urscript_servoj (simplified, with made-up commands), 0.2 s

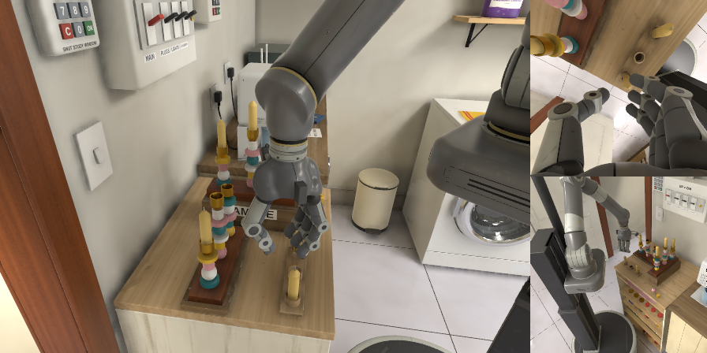R joints -95 38 -42 122 33 42 123, 288 382 166, 0 0 -100, -38 -93 0, 31, tips 0 -28 176, 30 26 178, 0 27 178, -30 25 178. Torso joints 891. Base. Camera -44 728 564, 65 -59 -48, -66 -75 2
servoj([-1.6569, 0.6593, -0.7255, 2.1369, 0.5806, 0.7285, 2.1499])
rq_move(203)
set_thumb([0.000, -0.028, 0.176])
set_index([0.030, 0.026, 0.178])
set_middle([0.000, 0.027, 0.178])
set_ring([-0.030, 0.025, 0.178])
set_torso([0.891])
set_base([0.000, 0.000, 0.0000])

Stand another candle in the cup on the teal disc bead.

servoj([-1.6128, 0.6897, -0.6408, 2.1881, 0.6924, 0.6222, 2.0857])
set_thumb([0.000, -0.028, 0.175])
set_index([0.030, 0.025, 0.178])
set_base([0.000, 0.000, -0.0001])
